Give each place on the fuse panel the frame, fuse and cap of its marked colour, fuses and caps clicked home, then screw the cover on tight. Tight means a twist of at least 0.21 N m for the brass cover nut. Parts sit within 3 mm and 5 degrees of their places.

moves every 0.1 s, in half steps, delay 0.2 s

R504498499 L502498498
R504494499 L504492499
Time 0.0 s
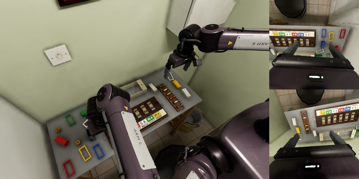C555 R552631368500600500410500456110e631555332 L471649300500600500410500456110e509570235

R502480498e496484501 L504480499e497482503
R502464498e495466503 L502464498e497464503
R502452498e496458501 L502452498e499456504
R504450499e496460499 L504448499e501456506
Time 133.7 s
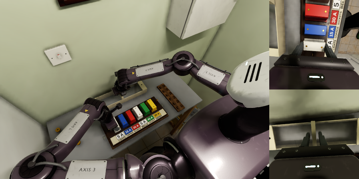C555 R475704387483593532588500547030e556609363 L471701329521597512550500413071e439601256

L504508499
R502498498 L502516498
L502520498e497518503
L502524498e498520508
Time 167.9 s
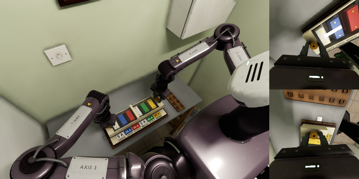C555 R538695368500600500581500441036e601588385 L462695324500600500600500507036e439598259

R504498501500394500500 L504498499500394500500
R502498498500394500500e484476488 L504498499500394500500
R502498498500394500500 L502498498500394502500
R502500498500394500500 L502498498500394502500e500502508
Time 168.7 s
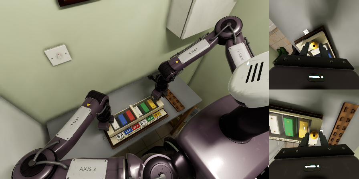C555 R539695368500600500553500585036e596579381 L462695324500600500487500599036e439601258

R502500498500394500500e498500500 L504498499500394500500
R502500498500394500500e496500499 L504498501500392500500
R502500498500394500500e500504502 L502498498500394500500
R502498500500394500500e496500499 L502498498500394500500
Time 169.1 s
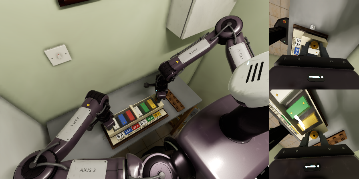C555 R539695368500600500475500597036e596579381 L462695324500600500418500558036e439603258

R502498498500394500500e498500500 L502498498500394500500
R504498499500394500500e500502500 L502498498500394500500
R504500499500394500500 L502498500500394500500
R502500500500394500500 L504498501500394500500e499500504
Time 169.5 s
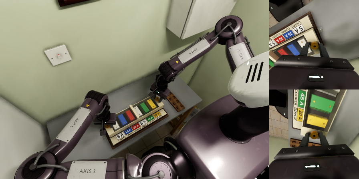C555 R539695368500600500412500548036e596579381 L462695323500600500402500480036e439605257

R502498500500402500482 L502500498500400500481
R502498498500438500500 L502500498500438500500
R502500498
hold
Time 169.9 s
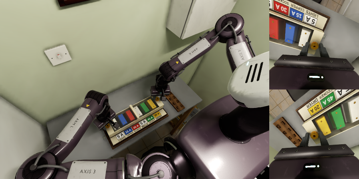C555 R538695368500600500401500483036e594575379 L462695323500600500436500423036e439605257

hold
R504500501500500500500
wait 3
R504500501500546500500 L504498501500544500500
R504500501500592500500 L504498501500590500500
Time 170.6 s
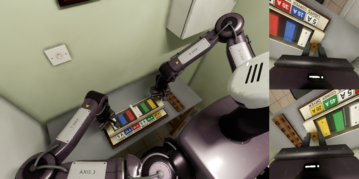C555 R538695368500600500402500482027e594575379 L462695323500600500436500423026e439605257

R504500501500606500500 L504498501500606500500e499492504
R504500501500606500500 L504498501500608500500
R504500501500606500500 L506498501500608500500
R504500499500606500500e508524510 L506498501500608500500e501492506
